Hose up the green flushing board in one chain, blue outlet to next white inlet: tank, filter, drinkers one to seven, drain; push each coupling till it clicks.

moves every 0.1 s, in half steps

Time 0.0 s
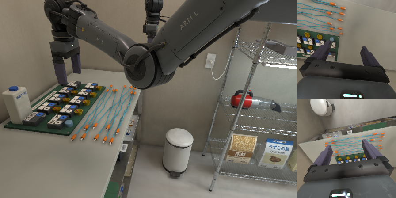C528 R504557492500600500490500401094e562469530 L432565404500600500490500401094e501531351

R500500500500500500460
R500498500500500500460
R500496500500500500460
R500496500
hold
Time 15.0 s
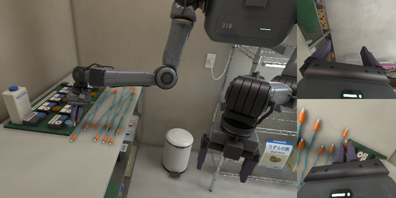C528 R419626423478595478423469445012e520572439 L550593332500600500595500469094e616559389

R464474515548458537500
R464472515549458536500
R462474515550458538500
R456484515550458538500
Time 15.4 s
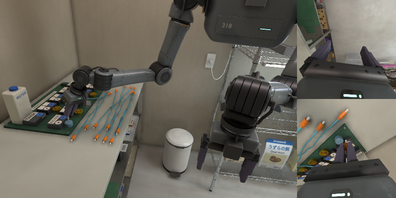C528 R411620426454589503454479414012e516576461 L550593332500600500595500469094e616559389

R452496513549460536500
R446520513541466530500
R445542512531472523500
R460538508518482513500
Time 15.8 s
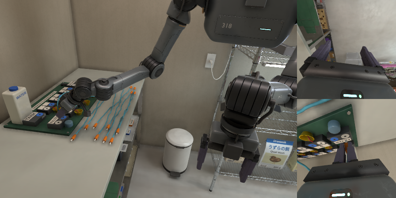C528 R400626429435575513479499402012e507573473 L550593332500600500595500469094e616559389

R477524503507492507500
R487514501
R496508501501500501500
hold
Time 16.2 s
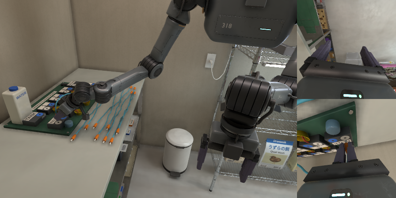C528 R397628430433573513481500402012e506573472 L550593332500600500595500469094e616559389

R500500500
hold
hold
hold
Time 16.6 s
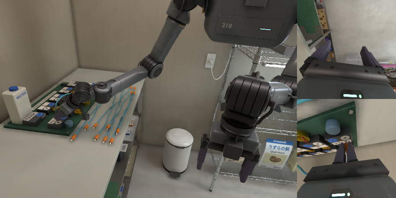C528 R397628430433573514481500402012e506573472 L550593332500600500595500469094e616559389

hold
R500502500
R501506501
R503510503500500497500
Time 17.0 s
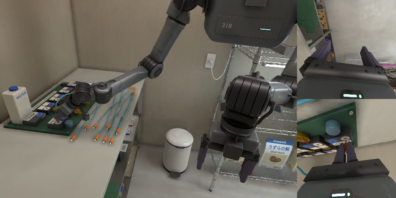C528 R397629430433573514481500402012e506573472 L550593332500600500595500469094e616559389

R504514501
R504518501
R507520502500500497500
R511526503503498494500
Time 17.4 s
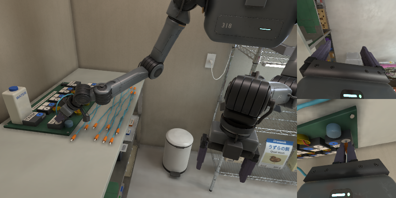C528 R398631430433573513480500402011e506573471 L550592332500600500595500469094e616559389

R513532504
R515534504502500493500
R517538506502500490500
R520540506
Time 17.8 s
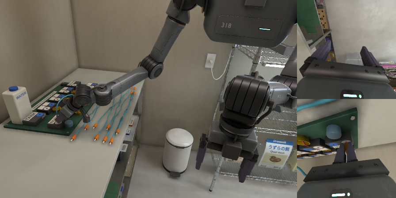C528 R398632430433573514481501402011e506573471 L550592332500600500595500469094e616559389

R521540507
hold
hold
hold
hold
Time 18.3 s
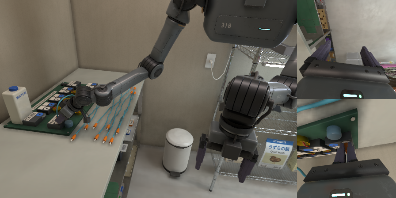C528 R398633430433573514481501402011e507573471 L549592332500600500595500469094e616559389

hold
R521538507502500487500
R524540507
R524540507503500489500
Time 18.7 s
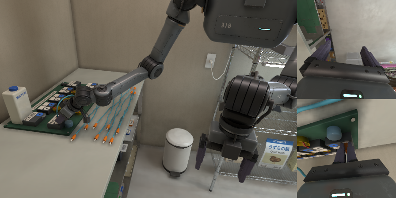C528 R398633430433573514481501402011e507573471 L549592332500600500595500469094e616559389

hold
hold
hold
R513520504502500493500
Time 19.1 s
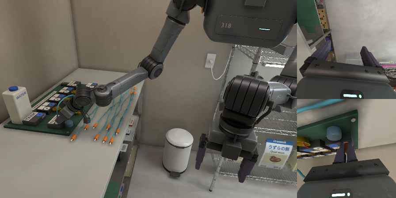C528 R398633430433573514481501402011e507573471 L549592332500600500595500469094e616559389

R503504500500500497510
R500500500500500500500
hold
hold
hold
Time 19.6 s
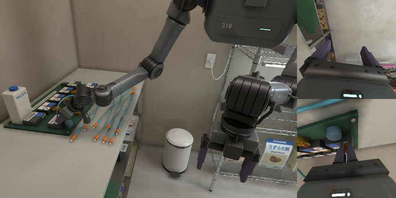C528 R398633430433573514481501402011e506573471 L550592332500600500595500469094e616559389

hold
hold
hold
hold
hold
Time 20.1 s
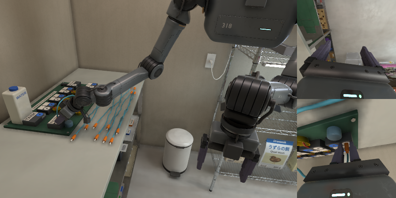C528 R398633430433573514481501402021e506573470 L550592332500600500595500469094e616559389

R503498500
R520480497
R541462505503496497500
R556462540514486489500
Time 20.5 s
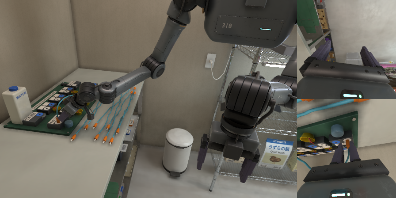C528 R404627431434574514484504401021e508573475 L550592332500600500595500469094e616559389

R561470580524476482500
R555484608531468478500
R548498624536464474500
R545504629534462469500
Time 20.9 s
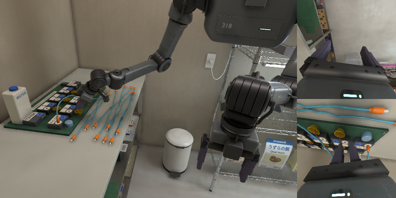C528 R416625455444581517511528405021e518572495 L550593332500600500595500469094e616559389

R542504629534464467500
R543504631533464459500
R541502631532464452500
R541504628529464447500
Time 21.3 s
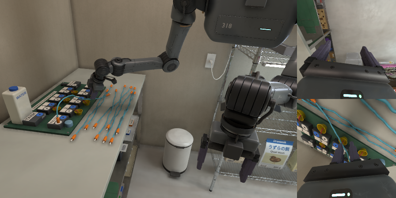C528 R425625484467591526548540422021e529572498 L550592332500600500595500469094e616559389

R539504629531466442500
R536502626529468438500
R534500624528470437500
R529506614528472437500
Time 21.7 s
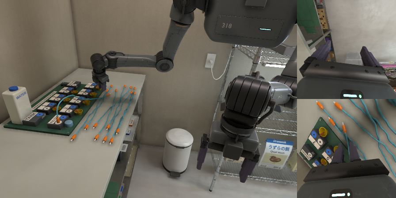C528 R433626512501591541580524445021e523572497 L550592332500600500595500469094e616559389

R527516599528472440500
R517528564522476451500
R509534530515484466500
R504526510509492480500
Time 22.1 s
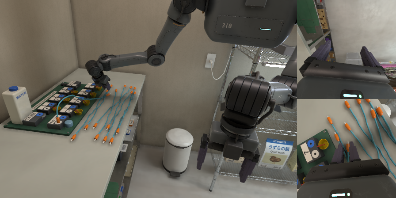C528 R437632524522580556592502461021e511566502 L550592332500600500595500469094e616559389

R501514504504496490500
R500506500
hold
hold
hold
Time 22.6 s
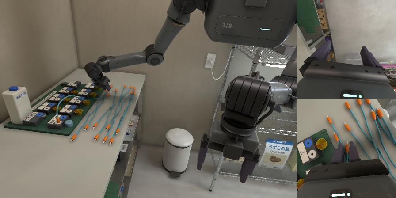C528 R437633524524579557592500462021e509565502 L550593332500600500595500469094e616559389

hold
R500518500503498500500
R501536501506496497500
R501538501504498499500
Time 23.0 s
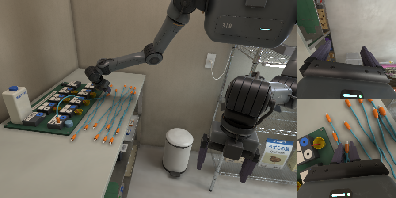C528 R437638524524577559593500463021e507565503 L550593332500600500595500469094e616559389

R499532501503500500500
R503520500
R506506497
R509502494
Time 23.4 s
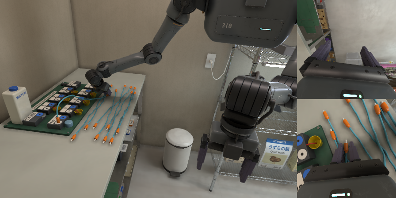C528 R438642524524576560593500463021e506564502 L550593332500600500595500469094e616559389

R507502496
R503504500
R499506501
R499506501
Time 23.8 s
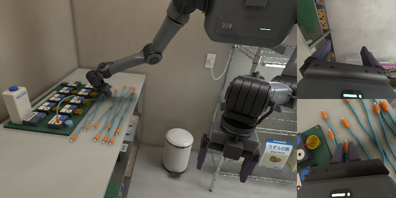C528 R438643524524576560593500463021e506564502 L550593332500600500595500469094e616559389

hold
hold
hold
hold
R500506500
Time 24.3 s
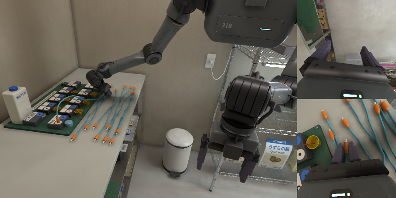C528 R438643524524576560593500463021e506564502 L550593332500600500595500469094e616559389

R500508500499500501479
hold
hold
hold
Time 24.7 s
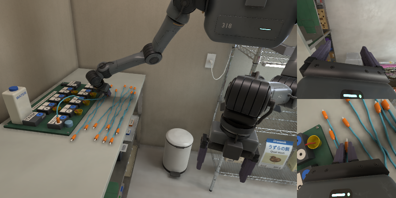C528 R438643524523577560593501463013e506564502 L550593332500600500595500469094e616559389

hold
hold
hold
hold
R503480494493502507500
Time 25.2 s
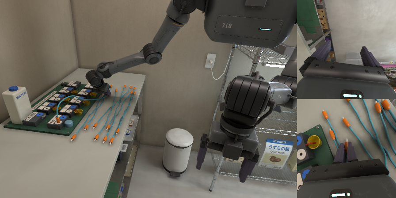C528 R438642524523577559593502463012e506564502 L550593332500600500595500469094e616559389

R499454484486504520500
R488442464478510538500
R477438442471514550500
R470446418467516558500
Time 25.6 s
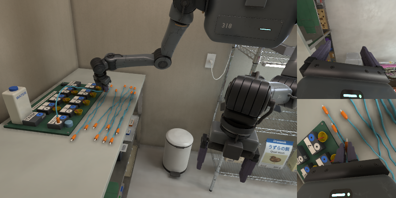C528 R434630514500591542586522453012e520570501 L550593332500600500595500469094e616559389

R465456403465518562500
R459458398464518563500
R453454395460520562500
R446452393457522556500
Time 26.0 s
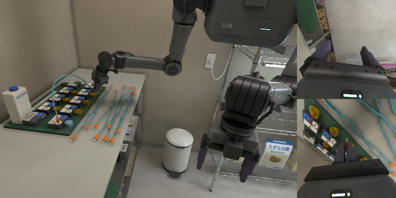C528 R425620491462591518562539432012e534575492 L550593332500600500595500469094e616559389

R439452392454522550500
R431452394453520540500
R427452399450520532500
R424452401450520526500
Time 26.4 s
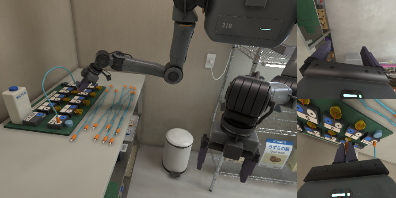C528 R410609468438579495539524411012e534579473 L550593332500600500595500469094e616559389

R422460406453520523500
R421478418460516519500
R420500432469512514500
R426526452480508508500
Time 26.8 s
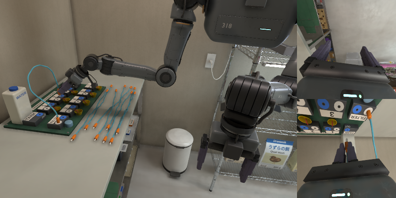C528 R392606451428567482526502404012e523577457 L550593332500600500595500469094e616559389

R433546471490504504500
R438558482
R441562485
R441564485
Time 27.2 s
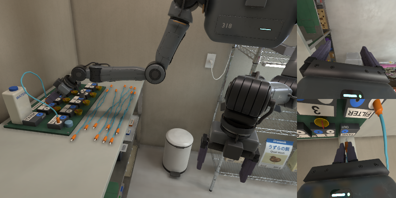C528 R378618446427565481525500403012e510574457 L550593332500600500595500469094e616559389

R444562488
R456548492
R470532495
R484522498
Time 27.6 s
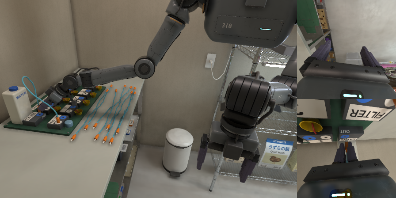C528 R369627444427565481525500403012e497569458 L550593332500600500595500469094e616559389

R494512500
hold
hold
hold
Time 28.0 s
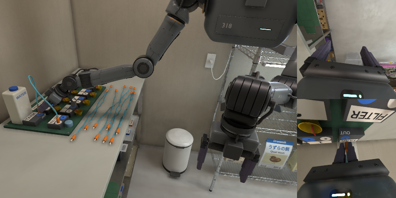C528 R369628444427566481525500403012e496568458 L550593332500600500595500469094e616559389

hold
hold
R496502501511500503500
R494506503518500505500
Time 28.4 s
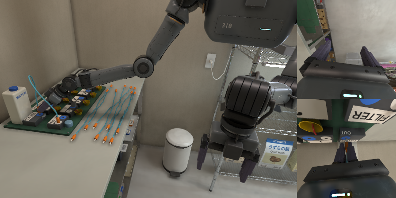C528 R368628445426566483526504403012e496568458 L550593332500600500595500469094e616559389

R499512501514500503500
R504520501506500500500
R508526500500500497500
R516534499499500493500
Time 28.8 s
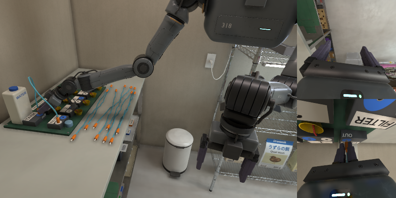C528 R368631445425565487526510404012e496567459 L550592332500600500595500469094e616559389

R520540500500500492500
R524546499500500489500
R527550499502500487500
R528554500503500486500
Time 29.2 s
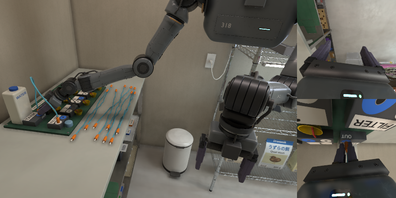C528 R368632444425564486525509404012e496568459 L549592332500600500595500469094e616559389

hold
R528550500
hold
hold
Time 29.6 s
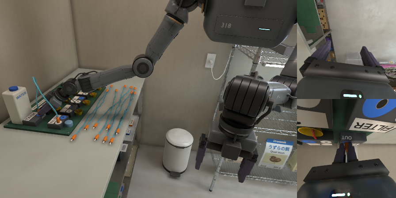C528 R368632444425564486525509404012e496568459 L549592332500600500595500469094e616559389

hold
hold
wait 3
R514524500502500493500
R503506500501500499510
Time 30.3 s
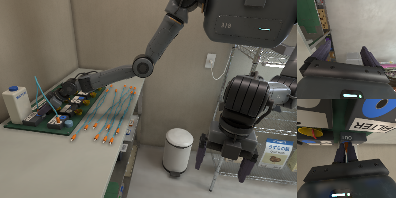C528 R368632444425564486525509404012e496568459 L549592332500600500595500469094e616559389

R500502500500500500509
hold
R500500500
R503496500
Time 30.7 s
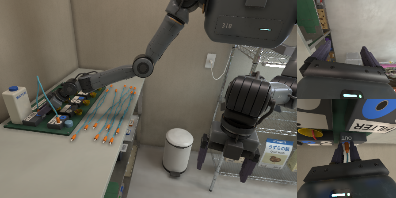C528 R368632444424564486525509404022e495567459 L550592332500600500595500469094e616559389

R521480505
R547464508
R568448512e588538498
R579436515e595534497
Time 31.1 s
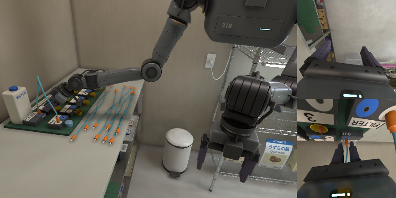C528 R377625446425564486525509404021e508573459 L550592332500600500595500469094e616559389

R582430518
R583434525504498499500
R583454551517494495500
R579478579530488491500
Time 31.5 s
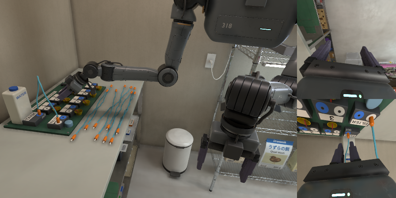C528 R396611453426567489527514405021e527578462 L550592332500600500595500469094e616559389

R575502603541484485500
R568516618547482482500
R563520623551480481500
R562522624551480481500e535484594
